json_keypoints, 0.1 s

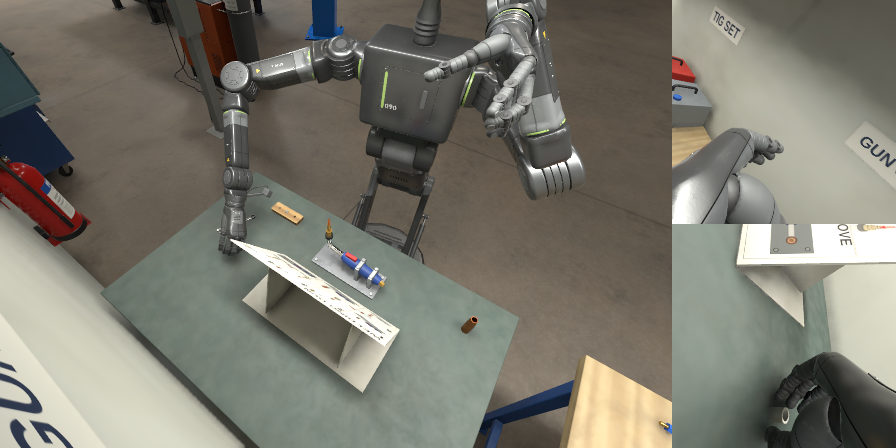R 522 -383 18, 33 -33 -89, 71 71 0, 27, tips 15 26 124, 21 68 125, 4 68 125, -13 68 122, -28 71 110. L 489 148 659, 76 -57 -31, -61 -79 -4, 96, tips 15 12 123, 21 -106 124, 4 -106 125, -13 -107 122, -28 -104 102. Base. Camera 916 159 878, -57 -25 -79, -42 91 1
{"right": {"points": [482.6, -343.6, 124.3, 505.4, -399.6, 17.9, 539.0, -366.1, 18.1], "thumb": [15.2, 25.7, 124.5], "index": [21.2, 67.9, 125.3], "middle": [3.8, 68.5, 125.2], "ring": [-12.7, 68.4, 122.0], "little": [-27.6, 70.8, 109.5]}, "left": {"points": [397.4, 216.1, 696.5, 454.0, 102.2, 656.7, 524.2, 194.4, 661.6], "thumb": [15.0, 12.0, 123.1], "index": [21.1, -105.7, 124.2], "middle": [4.0, -106.2, 125.3], "ring": [-12.6, -106.9, 121.5], "little": [-28.1, -104.4, 102.2]}, "base": [0.0, 0.0, 0.000]}

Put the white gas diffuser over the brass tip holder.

{"right": {"points": [482.5, -343.8, 124.3, 508.8, -396.4, 18.0, 535.5, -369.7, 18.1], "thumb": [15.3, 30.9, 124.5], "index": [21.2, 62.9, 125.3], "middle": [3.8, 63.2, 125.2], "ring": [-12.7, 62.1, 122.0], "little": [-27.6, 65.5, 109.5]}, "left": {"points": [397.5, 216.1, 696.4, 454.1, 102.2, 656.6, 524.3, 194.4, 661.5], "thumb": [15.0, 11.9, 123.1]}}
